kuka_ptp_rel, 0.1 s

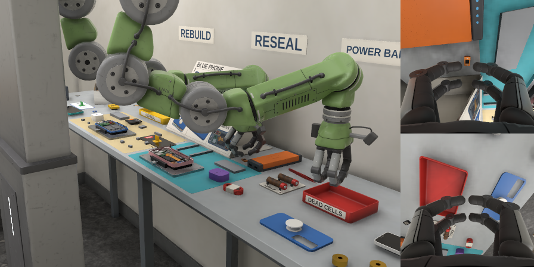R joints 28 -19 75 53 127 139 -100, 439 -389 88, 0 0 -100, -95 -31 0, 4, tips 18 -10 131, 18 10 131, -18 10 131, -18 -10 130. L joints -26 9 53 31 28 -118 53, 542 31 22, 4 21 -98, -98 20 0, 17, tips 18 17 131, 18 -17 131, -18 -17 131, -18 17 131. Torso joints 737. Base. Camera -359 -974 485, 56 78 -28, 81 -59 0

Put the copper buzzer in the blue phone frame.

R: PTP_REL {A1 -0.02, A2 -0.05, A3 0.03, A4 0.04, A5 -0.02, A6 0.02, A7 0.00}
R: GRIP(4.6)
L: PTP_REL {A1 0.04, A2 0.23, A3 -0.77, A4 -0.11, A5 -0.51, A6 0.97, A7 -0.40}
L: GRIP(17.2)
